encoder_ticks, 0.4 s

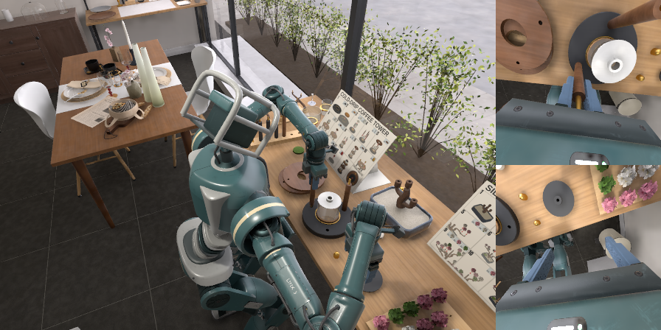R joints 100 95 -74 133 -72 109 48, 268 -370 216, 0 0 -100, -12 -99 0, 97. L joints 104 19 -95 111 -78 85 84, 358 10 154, 0 -1 -100, -12 -99 1, 19. Torso joints 279. Base. Camera -167 -745 1053, 25 71 -66, 92 -38 -7
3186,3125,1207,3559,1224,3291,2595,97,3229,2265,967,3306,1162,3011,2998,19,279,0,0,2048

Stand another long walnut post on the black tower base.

3186,3125,1207,3559,1224,3291,2595,97,3217,2264,957,3310,1146,3001,3002,9,279,0,0,2048
